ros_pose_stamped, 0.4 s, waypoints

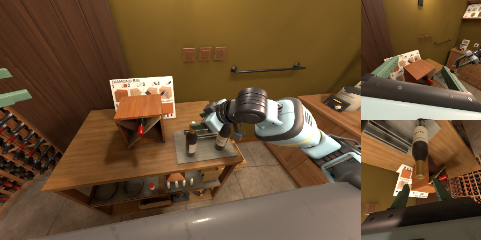R 445 -138 286, 57 42 -71, -71 68 -17, 60. L 437 343 484, 73 -68 -11, -69 -71 -18, 110. Base. Camera 111 -13 616, 72 -11 -68, -15 -99 0
right_pose: {position: {x: 0.4445, y: -0.1379, z: 0.2865}, orientation: {x: -0.392, y: 0.837, z: 0.076, w: 0.373}}
right_gripper: {position: 0.0597}
left_pose: {position: {x: 0.4370, y: 0.3430, z: 0.4842}, orientation: {x: 0.666, y: -0.335, z: 0.640, w: 0.187}}
left_gripper: {position: 0.1100}
base: {forward: 0.0000, left: 0.0000, turn_left: 0.000}

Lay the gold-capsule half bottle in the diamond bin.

right_pose: {position: {x: 0.4329, y: -0.1606, z: 0.2768}, orientation: {x: -0.318, y: 0.882, z: 0.117, w: 0.329}}
left_pose: {position: {x: 0.4367, y: 0.3428, z: 0.4844}, orientation: {x: 0.667, y: -0.335, z: 0.640, w: 0.186}}
base: {forward: -0.0007, left: 0.0004, turn_left: 0.000}
